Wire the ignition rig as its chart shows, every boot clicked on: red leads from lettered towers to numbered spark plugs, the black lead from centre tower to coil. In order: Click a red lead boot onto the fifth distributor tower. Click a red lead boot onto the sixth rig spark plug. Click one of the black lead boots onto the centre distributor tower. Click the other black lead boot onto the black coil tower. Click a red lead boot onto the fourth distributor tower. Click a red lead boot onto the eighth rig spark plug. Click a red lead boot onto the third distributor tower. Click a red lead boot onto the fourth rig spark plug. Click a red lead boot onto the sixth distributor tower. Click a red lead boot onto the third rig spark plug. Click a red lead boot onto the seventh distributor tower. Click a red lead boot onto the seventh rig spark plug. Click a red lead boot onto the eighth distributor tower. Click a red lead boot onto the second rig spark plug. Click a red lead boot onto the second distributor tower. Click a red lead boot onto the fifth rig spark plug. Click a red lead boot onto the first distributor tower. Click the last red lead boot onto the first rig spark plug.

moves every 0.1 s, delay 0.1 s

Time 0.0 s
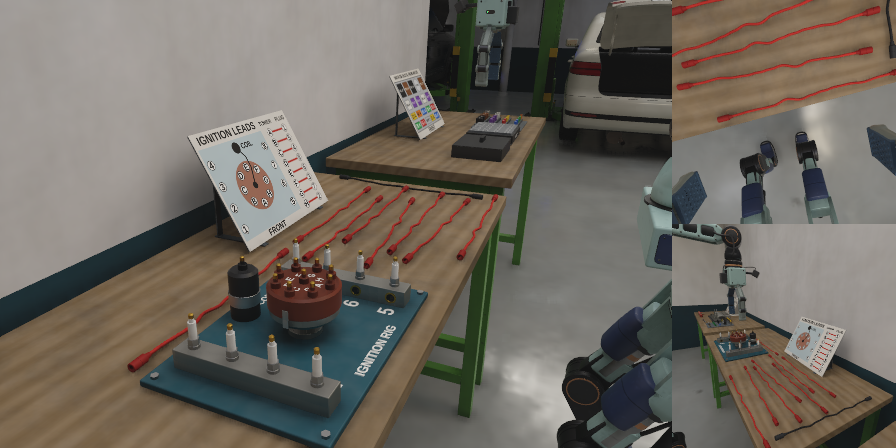C521 R588536566501600500542500591138e654462508

hold
R500497500
R500490500e500491500
R500482500e500482500
R500477500e500477500
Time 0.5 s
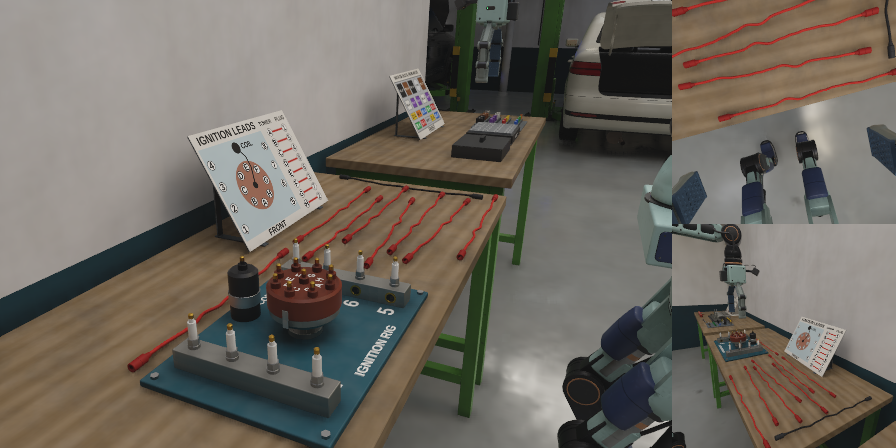C521 R588533566501600500542500591138e654461508

R500477500e500478500
R500480500e500479500
R500486500e500481500
R500493500
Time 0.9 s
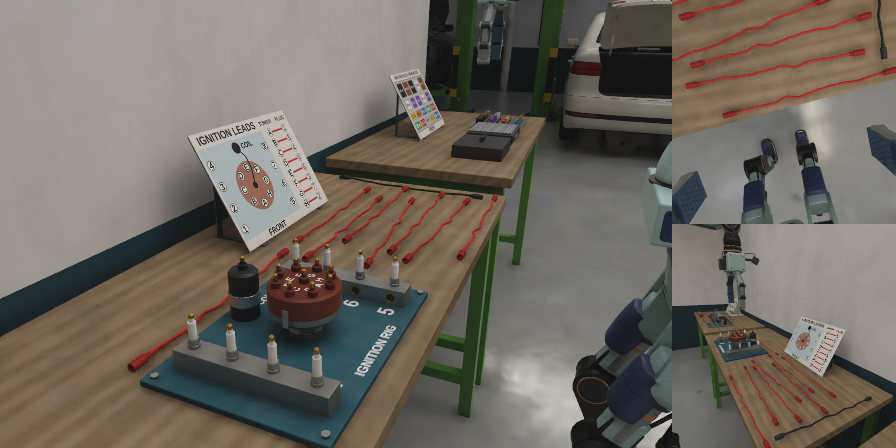C521 R588523566501600500542500591138e654451508

hold
hold
hold
hold
B501500500
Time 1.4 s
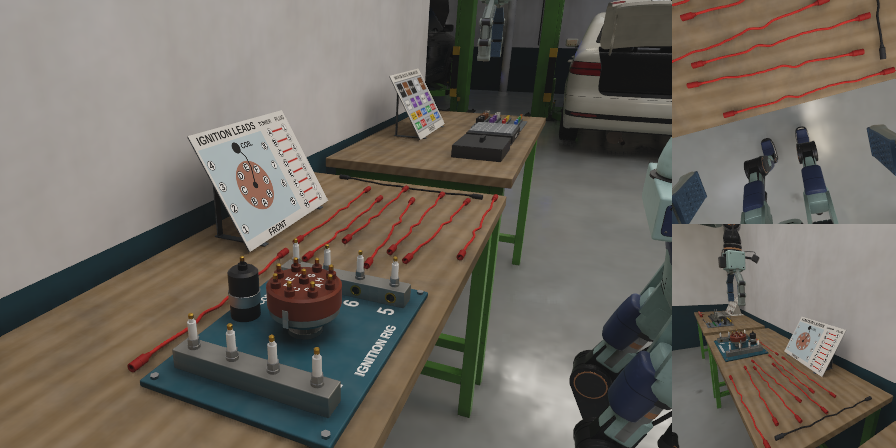C521 R588522566501600500542500591138e654449508

B509497500
B523491500
B537486500
B547483500
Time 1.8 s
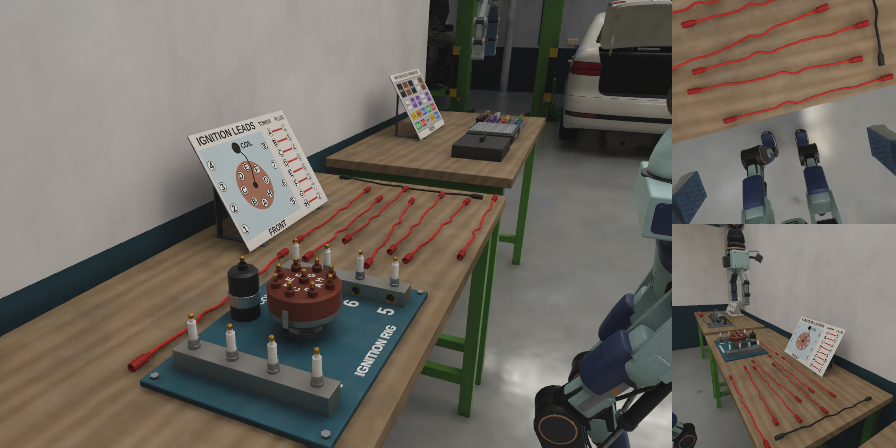C521 R584522571500600500542500591138e651449511

B552481500
B552481501
B547483501
B536487500
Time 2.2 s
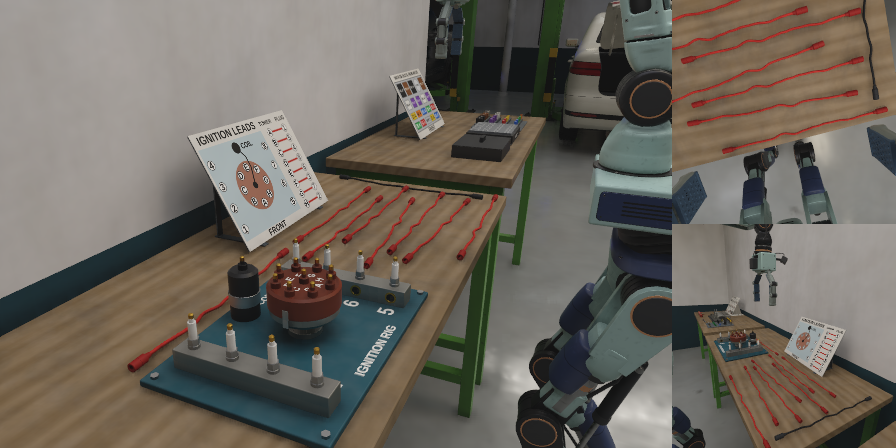C521 R567522588501600500542500591138e634449528

B522492500
hold
hold
hold
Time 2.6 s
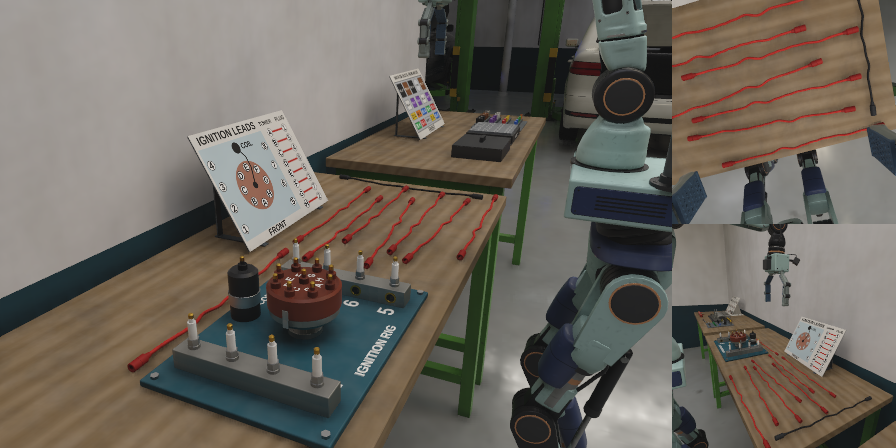C521 R561522594501600500542500591138e626449536

hold
hold
hold
R500503498499502499460
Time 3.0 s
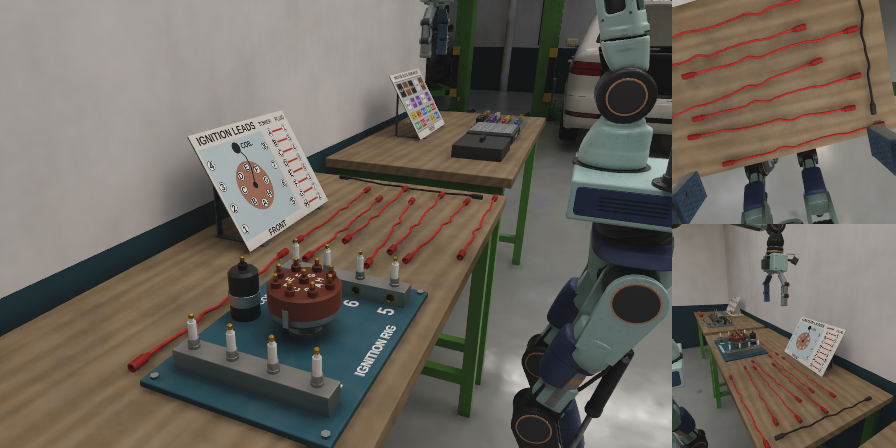C521 R561522593501600500542500591138e627449535

R499507497498504497460
R497514494497508495460
R497521491496512493460
R497530485494517491460
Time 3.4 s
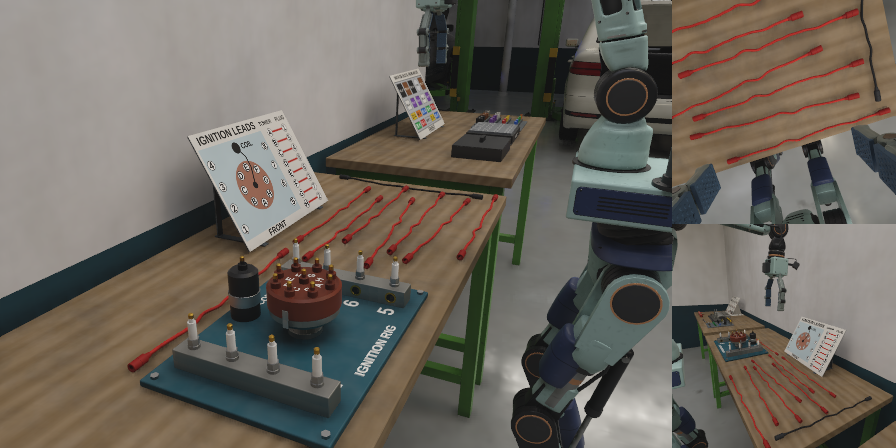C521 R560527592506600496550500586112e623450536

R497538480492522490460
R497545476491526490460
R497548475490529491460
R498547474489529492463
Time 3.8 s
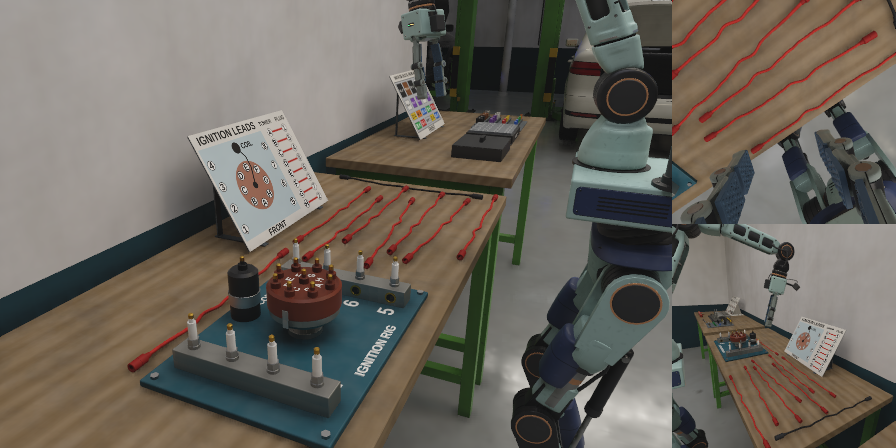C521 R559544582516597481577500564054e613454540

R499548473488529493500
R499548472488529496500
R499547472488529497500
R499548471487530498500
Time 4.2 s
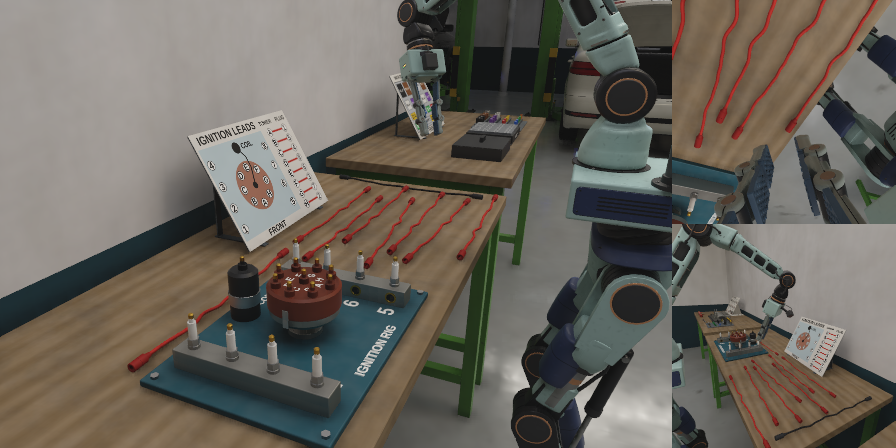C521 R558565570511590457597500525024e604459544

R497547472488529500500
R497548470489529502500
R497549469490528503500
R495549469491525503500e486516515
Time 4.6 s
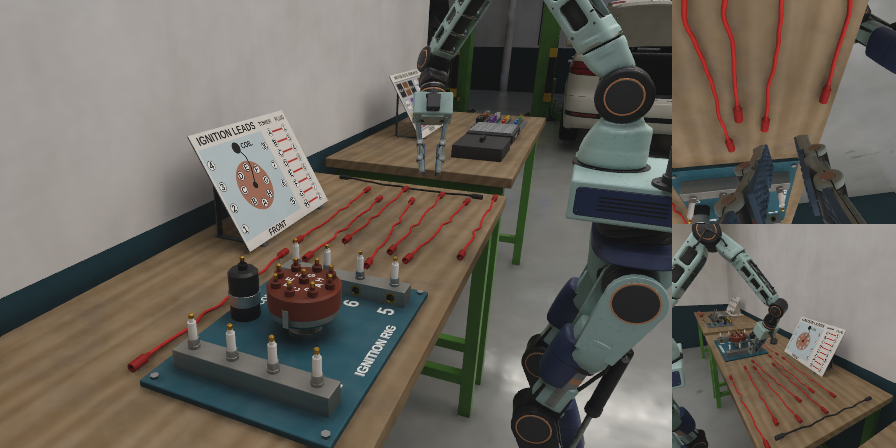C521 R557586557489580441598500482024e600463550

R493550468492523503500
R490548467494519503500
R489543469496515503500
R491532477498509503500
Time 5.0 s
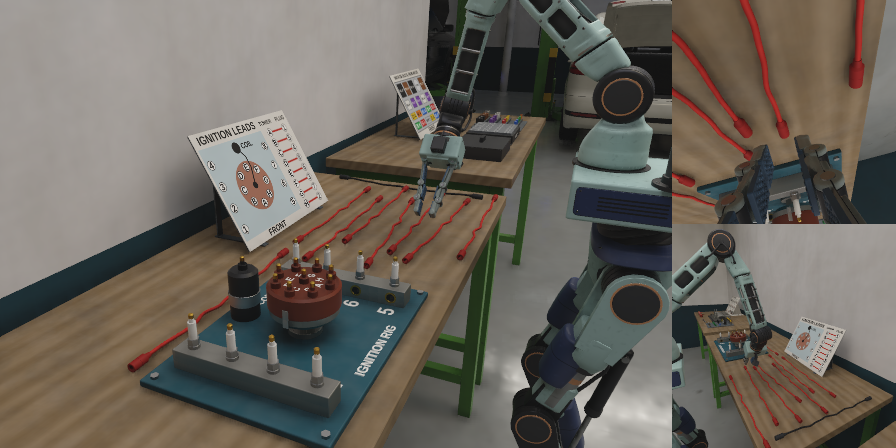C521 R554607543468572439588499452024e592472558

R493519486499504502500
R496508493
hold
hold
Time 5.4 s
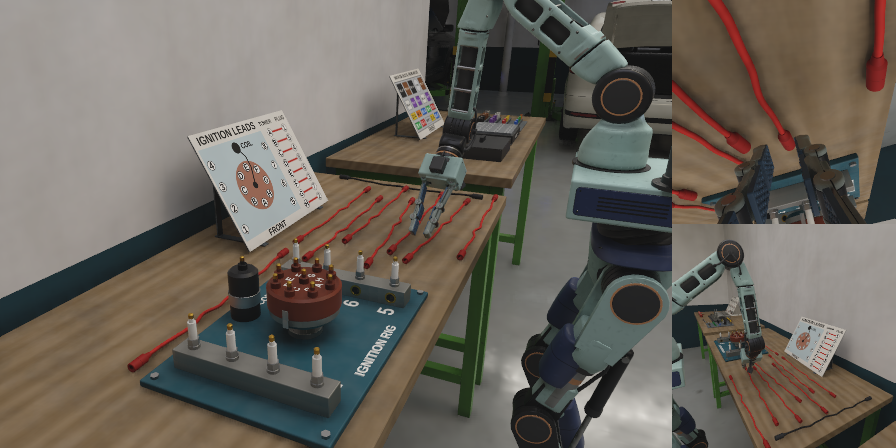C521 R551614538463571440585499447024e587479562

hold
R495502493500499500500
R490504485500498501500
R486509477499498501500
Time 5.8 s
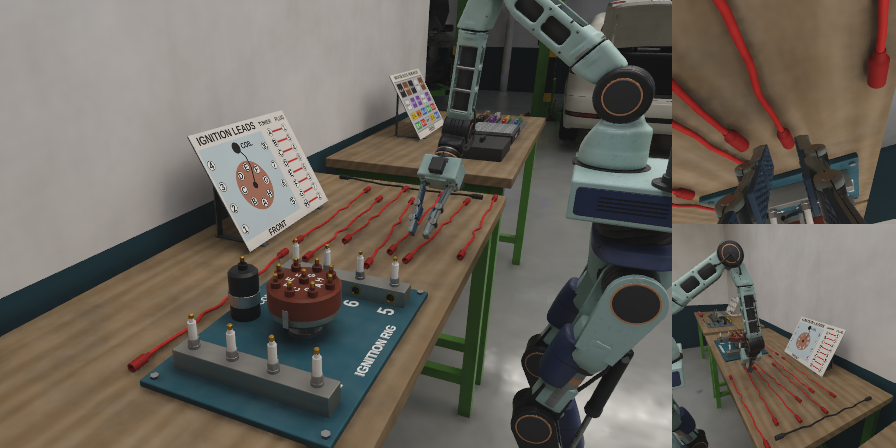C521 R550615536463570439585500448024e587479561

R484513474499498500500
R487517479500498500500
R491518485
R495514493
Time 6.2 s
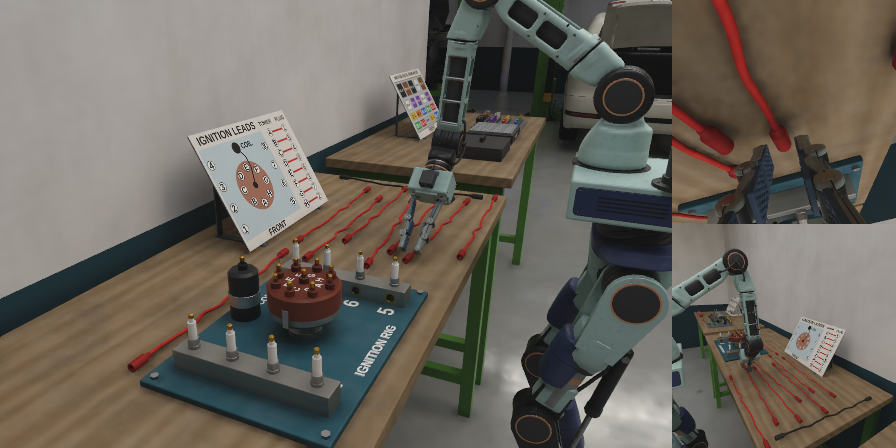C521 R544621526465570438587500450024e581484559

R498510497
R500505499
hold
R500503500500500500476
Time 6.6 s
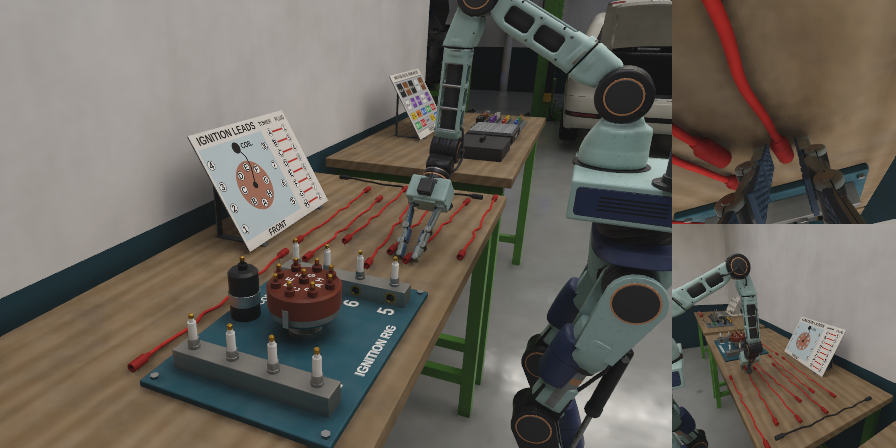C521 R543624525464570438587500450024e579488560

hold
hold
R498502501
hold
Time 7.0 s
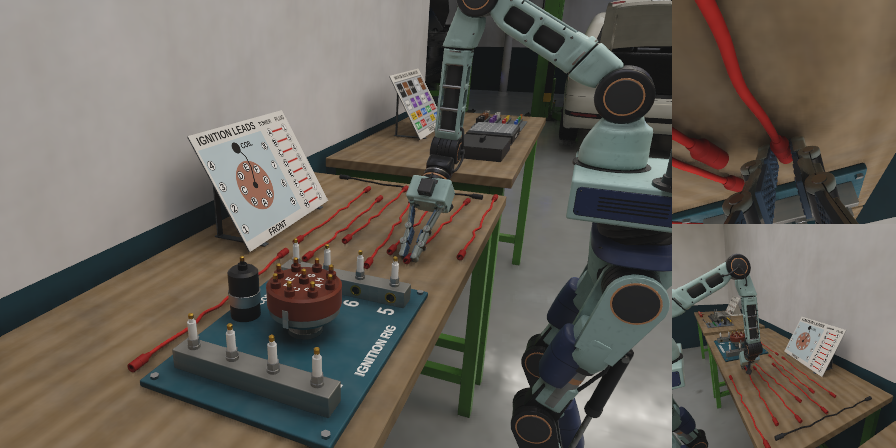C521 R543624525465569437587499451015e578488560

hold
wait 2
R499497501
R499491501
R499479499
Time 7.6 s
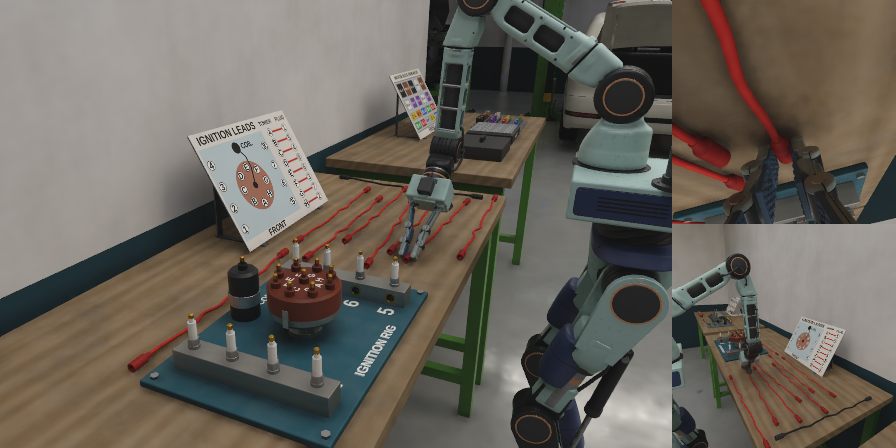C521 R543623525464570438587500450014e579488560

R498467496501498499500e514470480
R493456488505494498500
R489449477508489496500
R484450469514484494500
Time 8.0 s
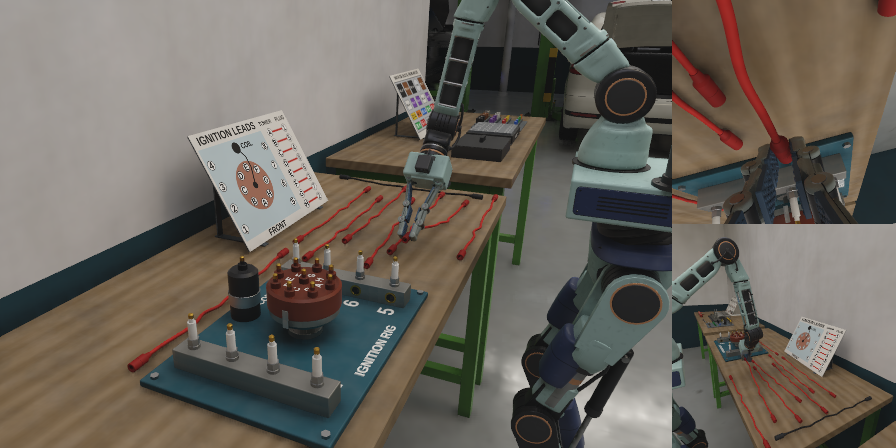C521 R541608522469573439589500455014e585475551

R480454464519481493500
R478462463523480493500
R478468464527479494500
R476474465529478497500
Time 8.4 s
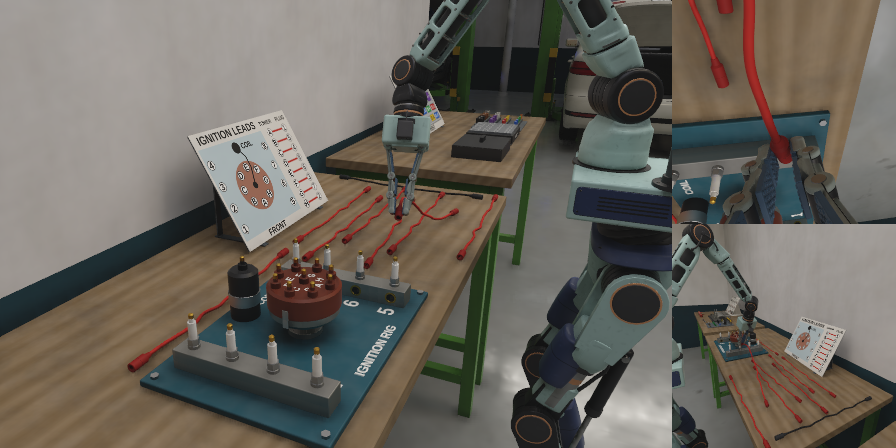C521 R533589507492591458598500482014e596461527

R474478465530477499500
R473481466529477502500
R471482466528476505500
R470484465527475507500
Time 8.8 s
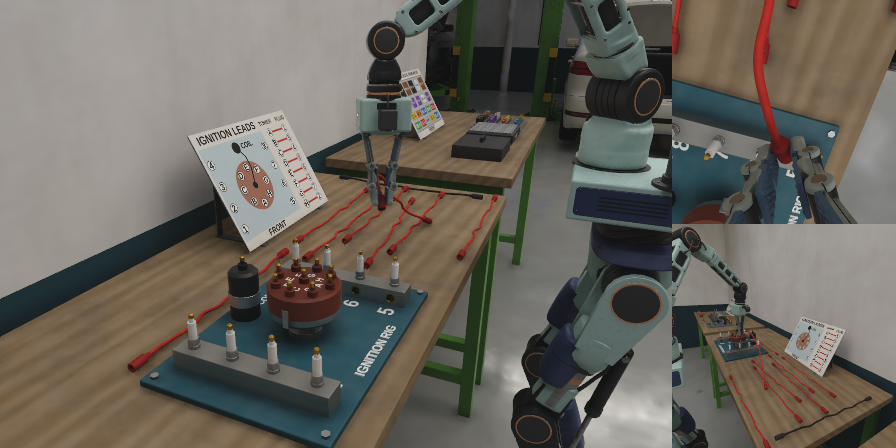C521 R521579493500600499599500516015e597463504

R469486465527475509500e503522449
R468486464525475512500e508522450
R467487463523474514500
R465488462521474515500
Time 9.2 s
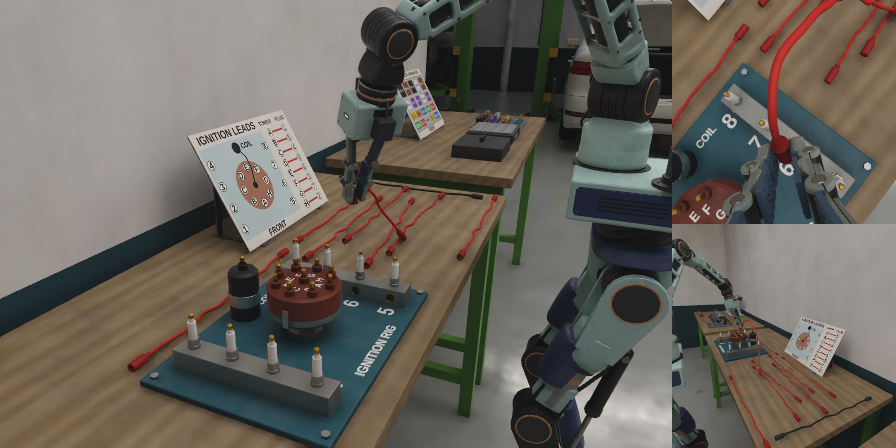C521 R508573478480592533586500551015e597472484

R463491461519475516500
R460497457515475516500
R459505457512477514500
R464517463506483508500
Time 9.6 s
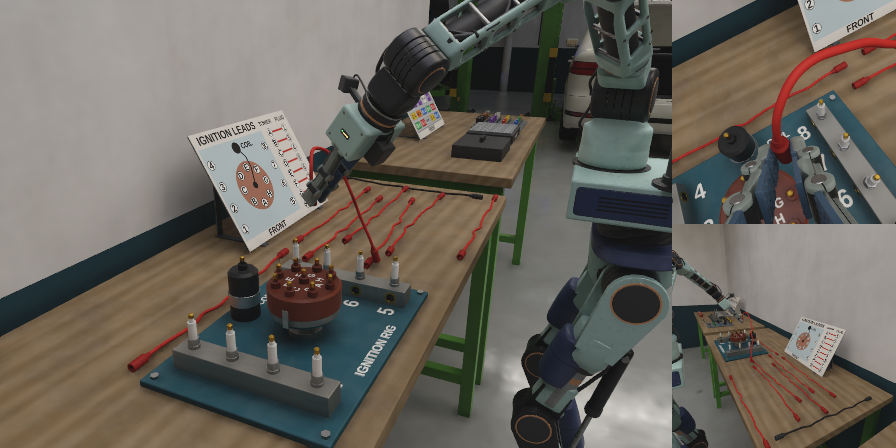C521 R491570460448575541562500578015e601482468

R470527472502489503500
R482530485
R492530495500497500500
R498523499
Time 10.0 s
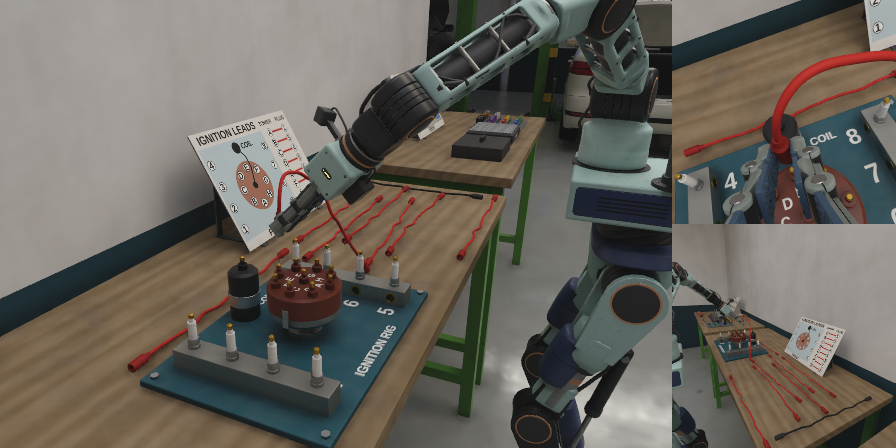C521 R480580450439571536551500586015e595495462

R500514501
R500505500
hold
hold
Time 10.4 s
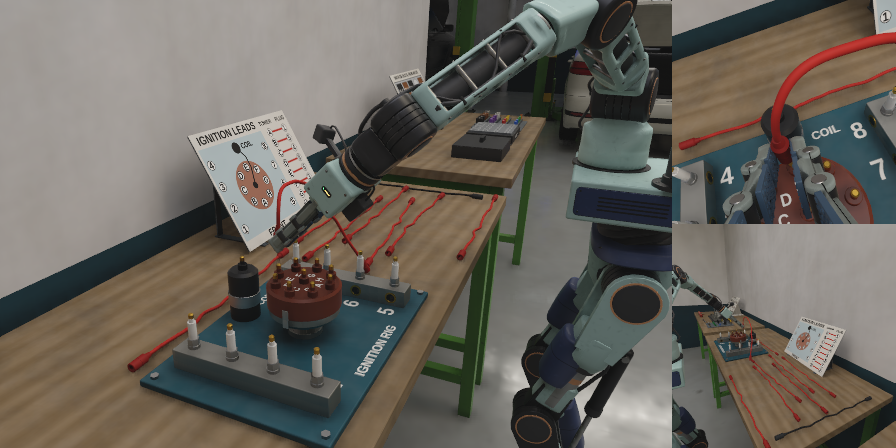C521 R480585450439571536550500586015e594498461

hold
R500503501
R500506501
R500510501
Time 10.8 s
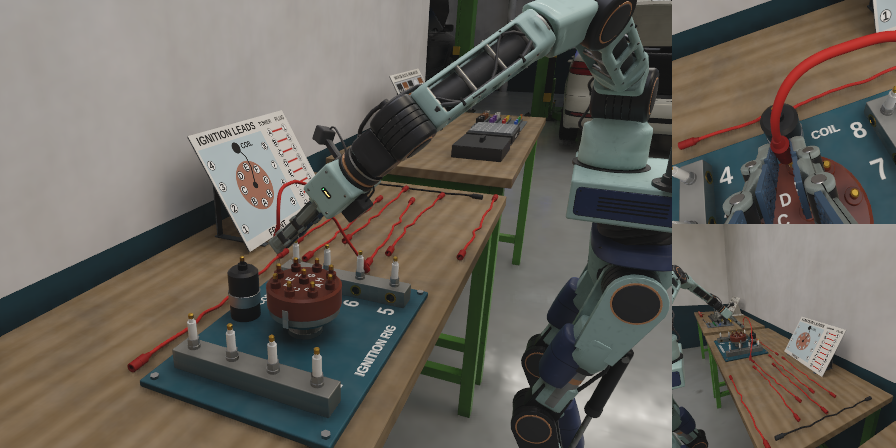C521 R480586450439571536550500586015e594498461

R500513501
R500514501
R500513501
R501512500
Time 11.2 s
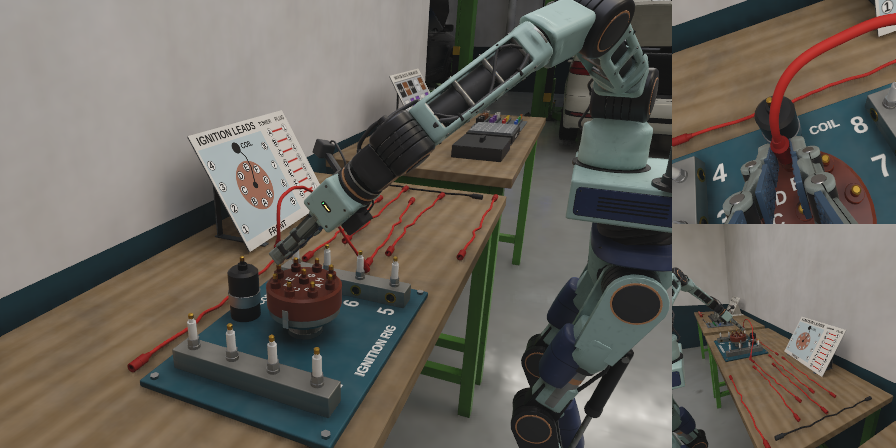C521 R480591451439571536550500586015e593501460

R500511500
R502512500
R502512500
R501513500
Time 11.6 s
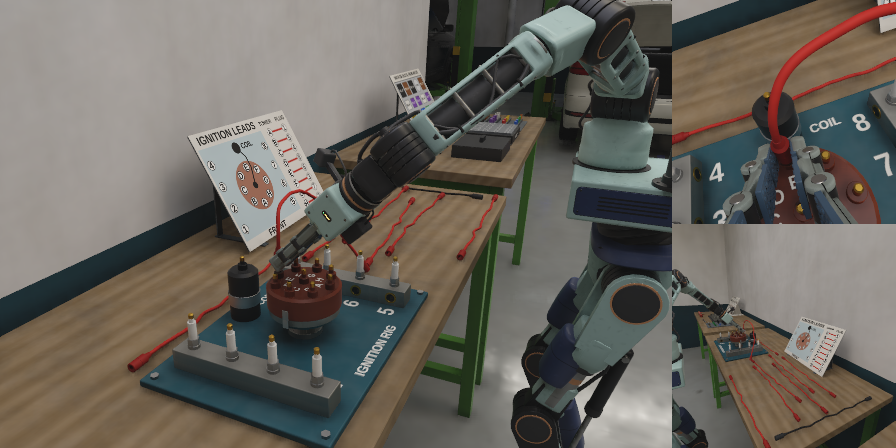C521 R480594451438570536550500587015e593503459

R501513500
hold
hold
R502506500
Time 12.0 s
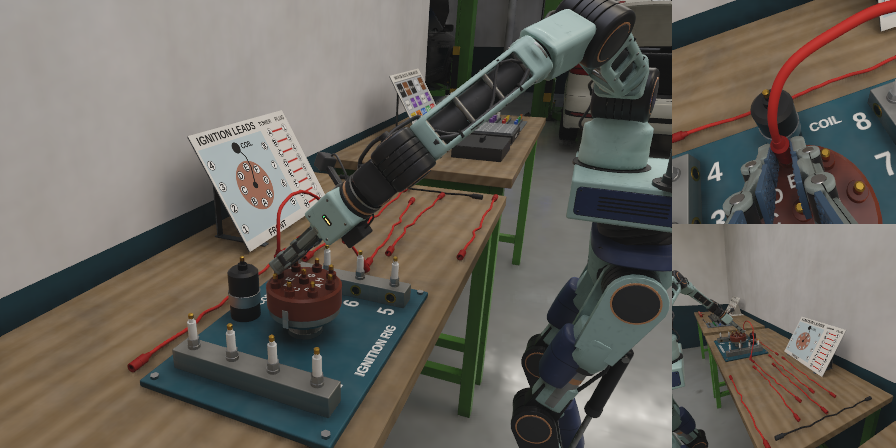C521 R480595451438570536550500586014e593505458

R502504500
R502501500
R502498500
hold
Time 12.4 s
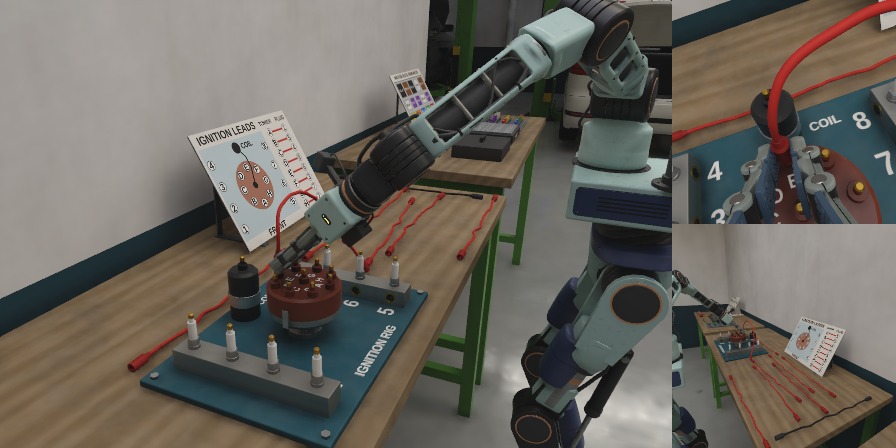C521 R480595451439570536550500587014e593504458

hold
hold
hold
R502498500500501500514
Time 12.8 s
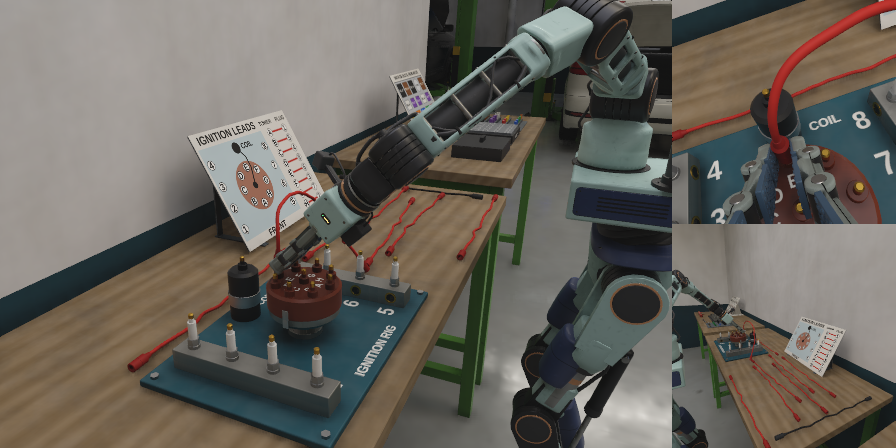C521 R480595451439571535550500587015e593504459

R502498500500501500511
R502498500500500500500
hold
R501499499
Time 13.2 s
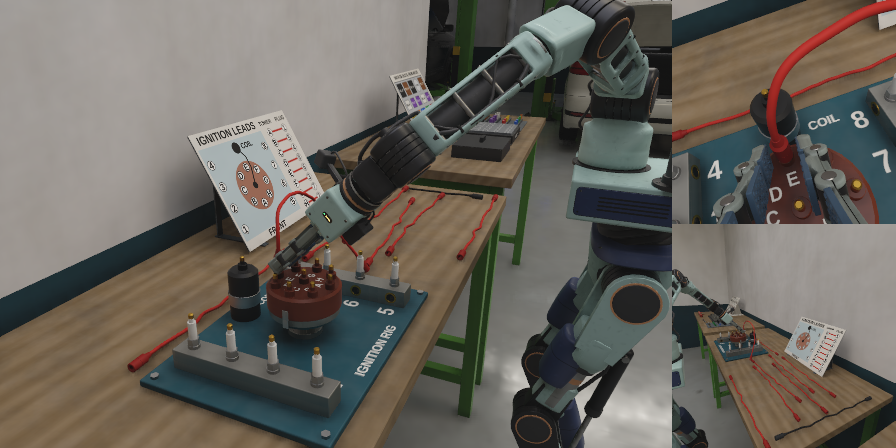C521 R480595451439571535550500586026e593503459

R503496498
R508491496
R513485493
R520478493499499499500
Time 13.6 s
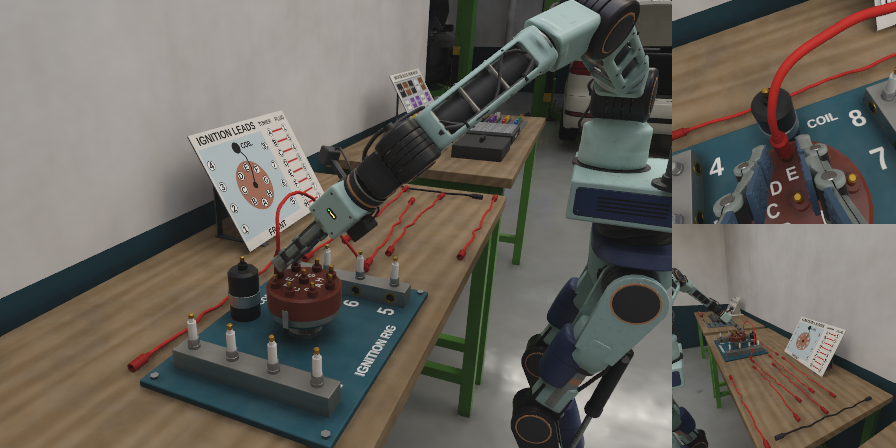C521 R483592449439571535550500586026e595501458

R528472497499496498500
R533468509498492495500
R538468524496487490500
R538472540495483487500
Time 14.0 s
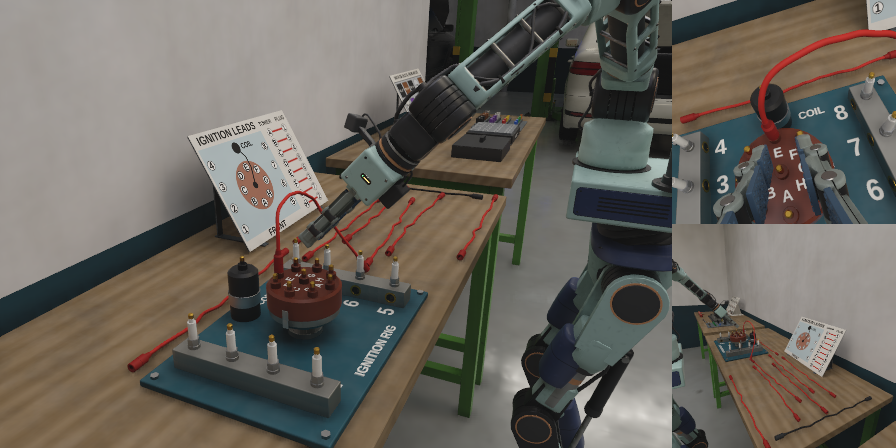C521 R495580450440575528542500591026e604486462

R536477550496480485500
R532483552497479485500
R526488552498480485500
R522493553499480485500
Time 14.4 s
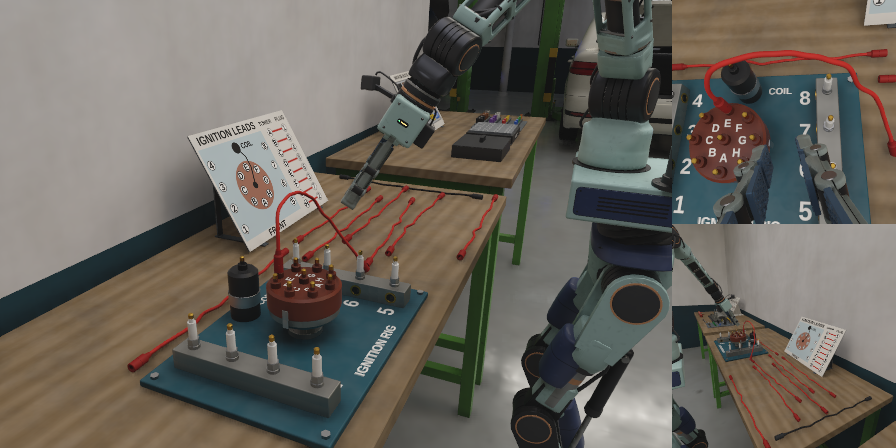C521 R510571471451587507514500599026e610461491

R520501555500480485500
R520510558501479485500
R517522556502479486500
R514532553503480487500
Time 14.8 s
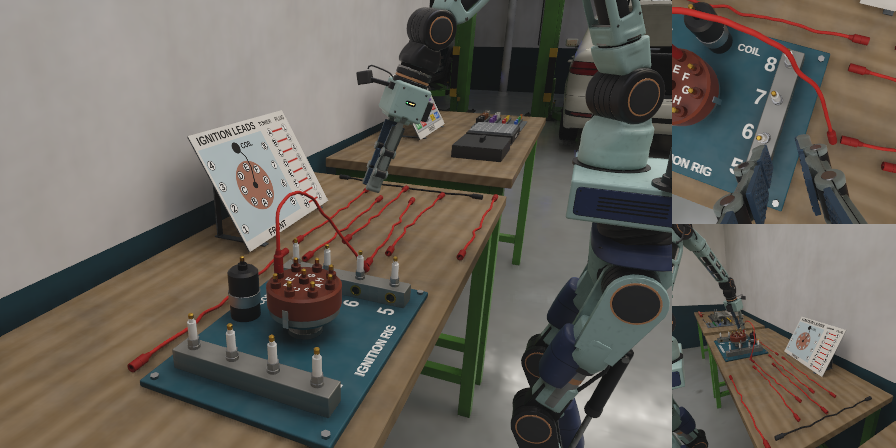C521 R520572494470595495483500599026e610454515

R511538547504483488500
R508536536503486491500
R504527521502491495500
R501514509501497498500
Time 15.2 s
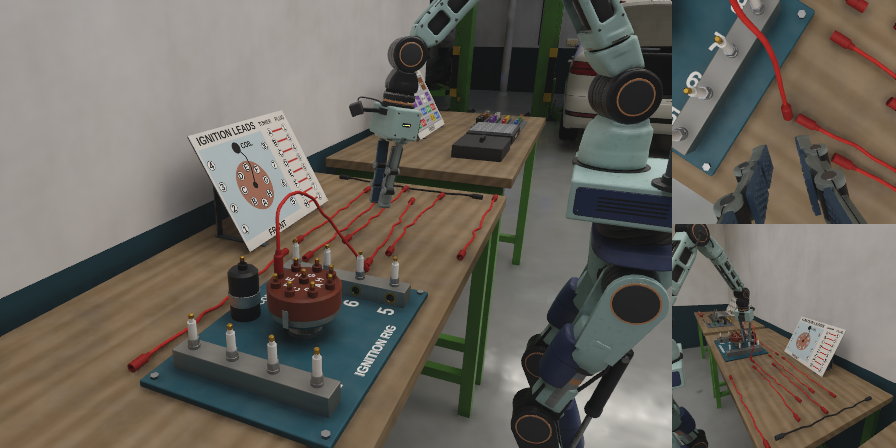C521 R524588512486599493460501592026e600459525

R500505502
R500501500501500500500
R500500500
hold
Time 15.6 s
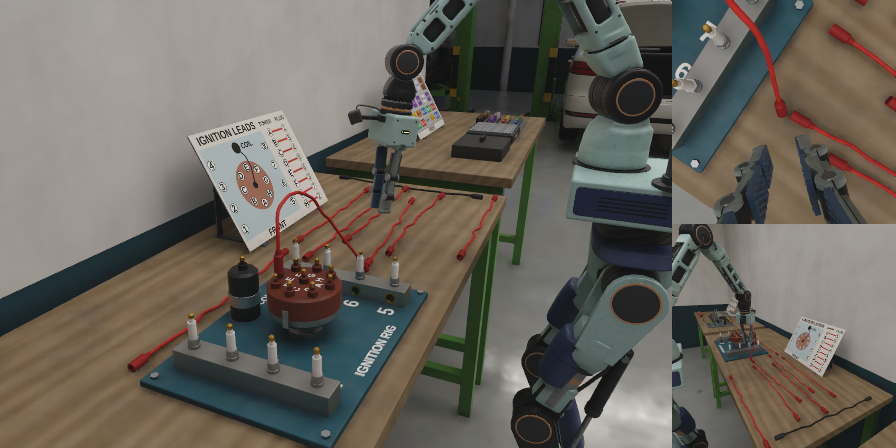C521 R525590513487599494459500591026e597461526

R500501500
R499506500
R499513500499500501500
R497524499499500503500
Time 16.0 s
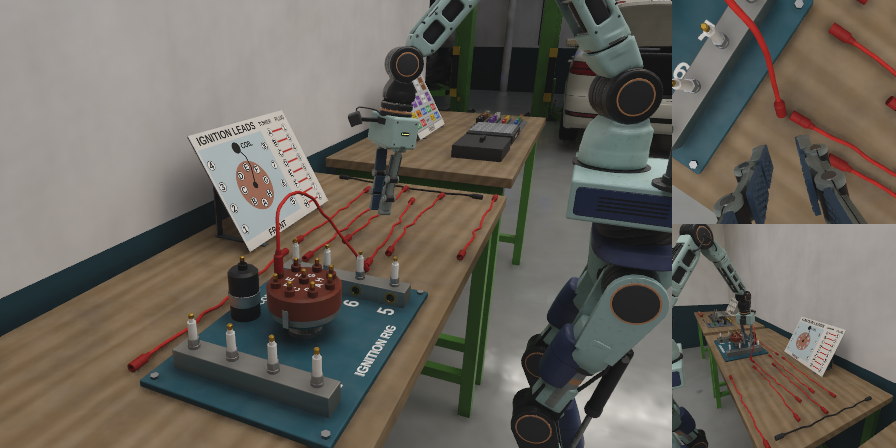C521 R524592513487599494459500591026e596461526

R497532499498500504500
R496538498498500504500
R494540498498500504500
R493537497499500504500
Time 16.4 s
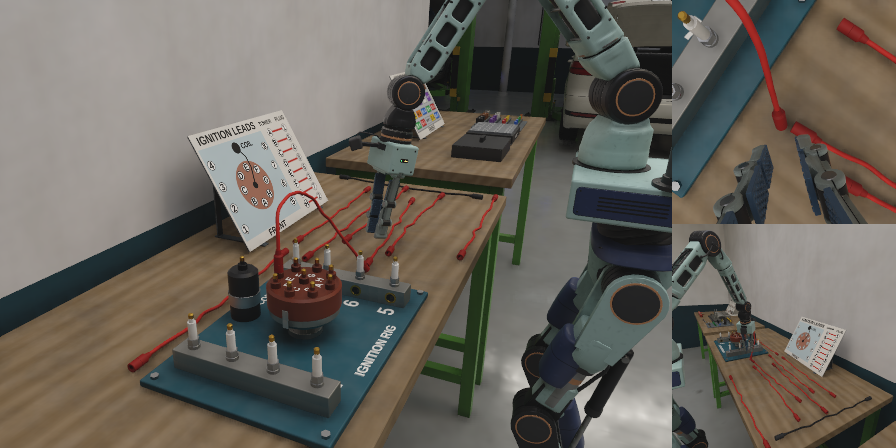C521 R523606513482598492459500591026e589466528

R492530496499500503500
R491523495
R490517496
R492512497
